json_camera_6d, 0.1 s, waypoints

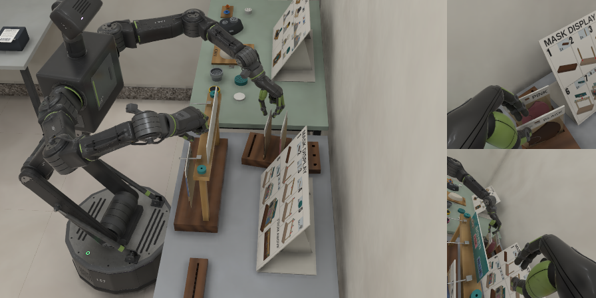R -79 -45 1520, 27 49 83, 66 -72 21, 20, tips 15 29 125, 24 64 126, 7 64 125, -10 40 66, -22 39 60. L 172 -134 1986, -4 89 46, -97 -15 21, 17, tips 15 -31 124, 24 -63 126, 6 -63 125, -10 -40 66, -21 -39 59. Base. Camera 1508, -4 -71 -71
{"right": {"position": [-0.079, -0.045, 1.520], "rotation": [-0.703, -0.488, 0.516, 0.657, -0.724, 0.210], "gripper": 0.020, "thumb": [0.015, 0.029, 0.125], "index": [0.024, 0.064, 0.126], "middle": [0.007, 0.064, 0.125], "ring": [-0.010, 0.040, 0.066], "little": [-0.022, 0.039, 0.060]}, "left": {"position": [0.172, -0.134, 1.986], "rotation": [-0.254, 0.433, -0.865, -0.966, -0.148, 0.210], "gripper": 0.017, "thumb": [0.015, -0.031, 0.124], "index": [0.024, -0.063, 0.126], "middle": [0.006, -0.063, 0.125], "ring": [-0.010, -0.040, 0.066], "little": [-0.021, -0.039, 0.059]}, "base": [0.000, 0.000, 0.000]}

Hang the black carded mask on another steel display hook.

{"right": {"position": [-0.079, -0.045, 1.520], "rotation": [-0.701, -0.489, 0.519, 0.659, -0.722, 0.211], "gripper": 0.020, "thumb": [0.015, 0.029, 0.125], "index": [0.024, 0.064, 0.126], "middle": [0.007, 0.064, 0.125], "ring": [-0.010, 0.040, 0.066], "little": [-0.021, 0.039, 0.059]}, "left": {"position": [0.173, -0.126, 1.993], "rotation": [-0.251, 0.437, -0.864, -0.967, -0.151, 0.205], "gripper": 0.018, "thumb": [0.015, -0.030, 0.124], "index": [0.024, -0.062, 0.126], "middle": [0.006, -0.063, 0.125], "ring": [-0.010, -0.040, 0.066], "little": [-0.021, -0.039, 0.059]}, "base": [0.000, 0.000, 0.000]}
